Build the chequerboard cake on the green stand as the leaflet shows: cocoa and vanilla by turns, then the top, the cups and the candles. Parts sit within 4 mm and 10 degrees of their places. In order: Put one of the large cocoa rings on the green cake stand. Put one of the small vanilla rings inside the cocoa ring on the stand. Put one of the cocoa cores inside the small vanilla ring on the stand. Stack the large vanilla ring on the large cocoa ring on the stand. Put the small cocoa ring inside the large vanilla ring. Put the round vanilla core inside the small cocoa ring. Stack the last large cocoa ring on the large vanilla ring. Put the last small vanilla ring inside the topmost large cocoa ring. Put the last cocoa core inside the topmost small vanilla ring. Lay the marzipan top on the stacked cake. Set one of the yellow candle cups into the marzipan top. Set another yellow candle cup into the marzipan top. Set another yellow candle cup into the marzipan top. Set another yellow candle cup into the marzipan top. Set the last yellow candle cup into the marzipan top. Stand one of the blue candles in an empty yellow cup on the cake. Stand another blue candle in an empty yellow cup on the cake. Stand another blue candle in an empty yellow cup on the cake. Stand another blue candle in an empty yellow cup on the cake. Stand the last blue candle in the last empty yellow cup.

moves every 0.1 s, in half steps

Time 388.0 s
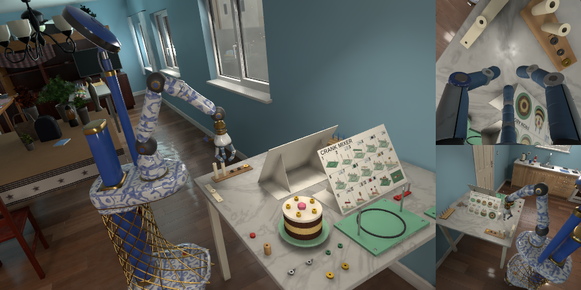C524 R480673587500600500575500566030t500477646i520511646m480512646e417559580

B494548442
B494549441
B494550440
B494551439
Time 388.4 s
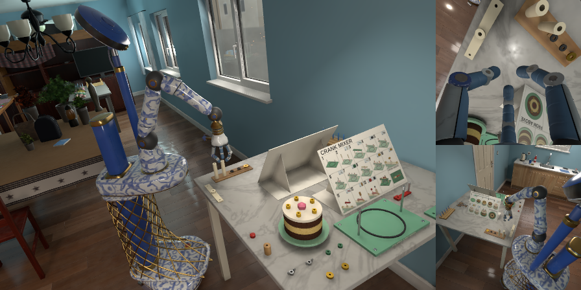C524 R476673589500600500586500551030t500477646i520511646m480512646e413559592

B494552438
B494553437
B494552437
B494553436
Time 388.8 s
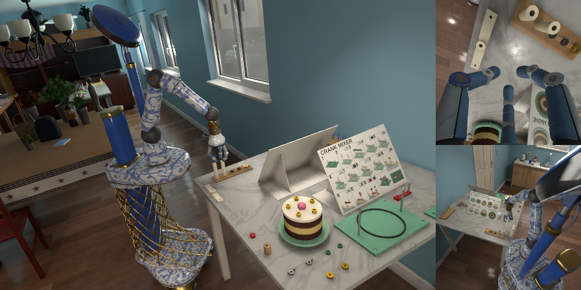C524 R472673591500600500594500534030t500477646i520511646m480512646e412559606

B494552437
B494552437
B494551438
B494551439
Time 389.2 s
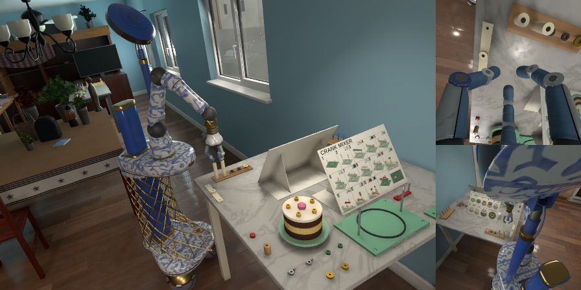C524 R469673593500600500599500515030t500477646i520511646m480512646e413559620

B494550440
B494548441
B494548442
B494546444
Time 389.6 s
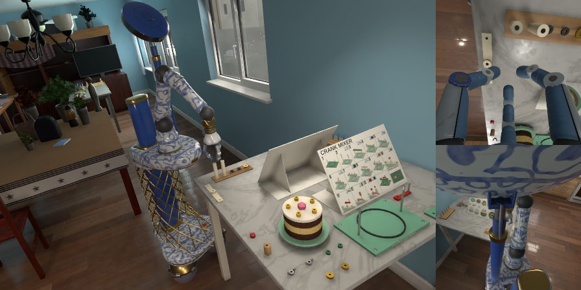C524 R467673597500600500600500497030t500477646i520511646m480512646e416559633

B494544447
B494543449
B495541450
B495539453
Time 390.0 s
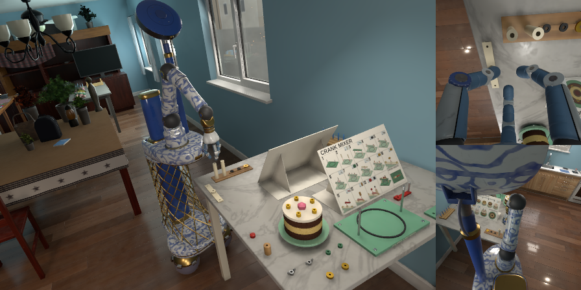C524 R465673600500600500598500482030t500477646i520511646m480512646e421559644

B495536456
B495533459
B496531462
B496529466
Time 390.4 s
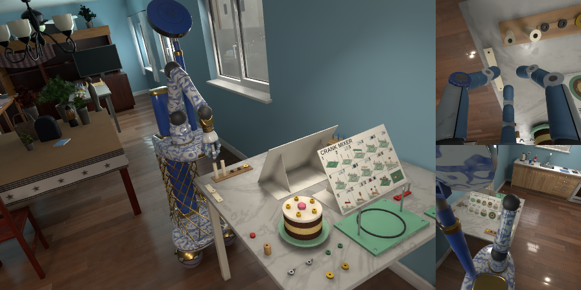C524 R464673602500600500595500470030t500477646i520511646m480512646e426559651

B496526469
B496523472
B497520475
B497517479
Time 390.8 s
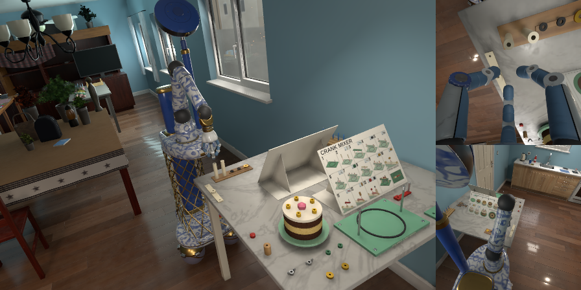C524 R464673604500600500593500462030t500477646i520511646m480512646e430559656

B498514483
B498511487
B499508490
B499505494
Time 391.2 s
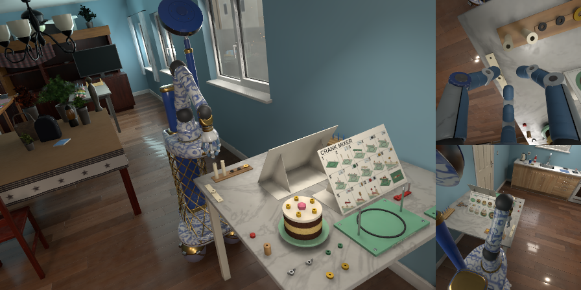C524 R464673604500600500591500459030t500477646i520511646m480512646e432559659

hold
hold
hold
hold
hold
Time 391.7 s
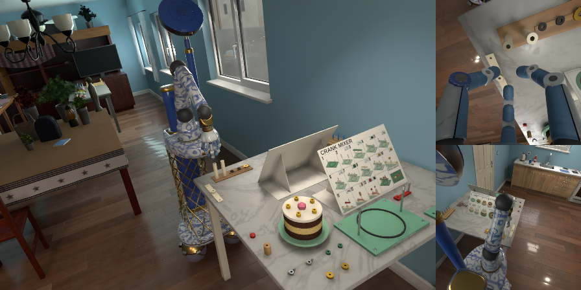C524 R464673604500600500591500459030t500477646i520511646m480512646e432559659

hold
B500501500
B502506500
B506514500
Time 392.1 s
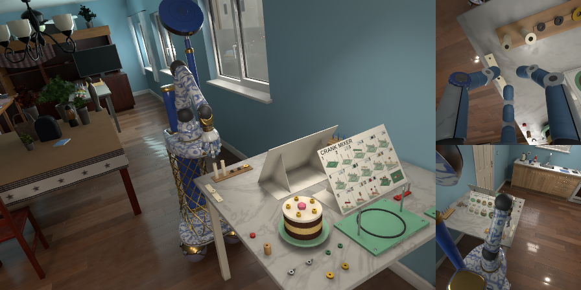C524 R465672605500600500591500459030t500477646i520511646m480512646e433559659

B511523500
B514532500
B517541500
B521548499
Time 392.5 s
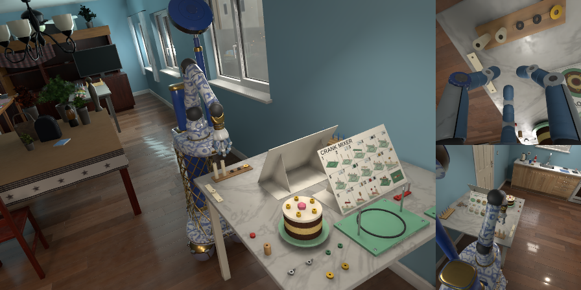C524 R482673605500600500591500459030t500477646i520511646m480512646e448559660

B523553499
B525558500
B526561500
B527562500
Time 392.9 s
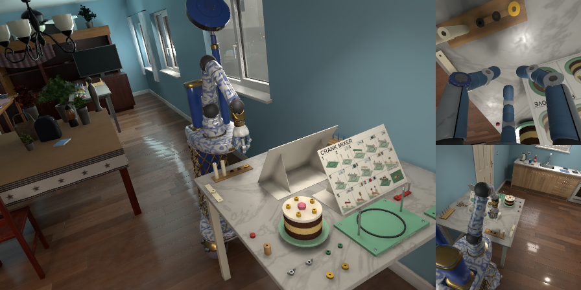C524 R510673606500600500591500459030t500477646i520511646m480512646e475559661

B527562499
B526560499
B524555500
B522551500
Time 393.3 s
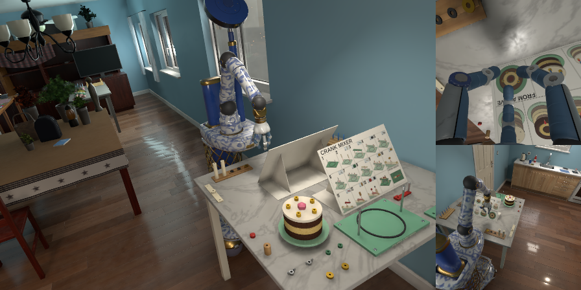C524 R537673607500600500591500459030t500477646i520511646m480512646e503559662

B519545500
B516538500
B513530500
B509520499
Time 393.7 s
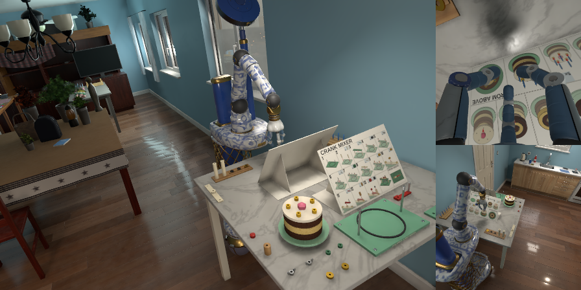C524 R554673608500600500591500458030t500477646i520511646m480512646e521559663

B504510500
hold
hold
hold
